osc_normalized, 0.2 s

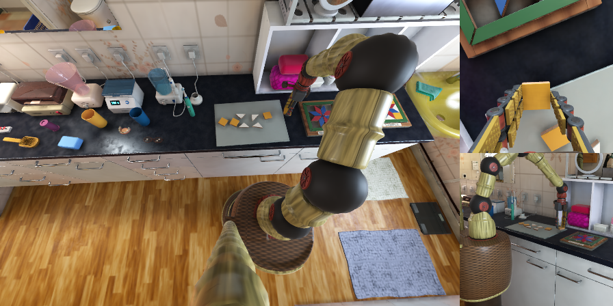R 621 -96 67, 0 0 -100, -99 17 0, 44. Camera 33 197 812, 36 3 -93, 9 -100 0

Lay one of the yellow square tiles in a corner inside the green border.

[0.081, -0.285, 0.011, 0.005, 0.004, 0.091, 0.38]
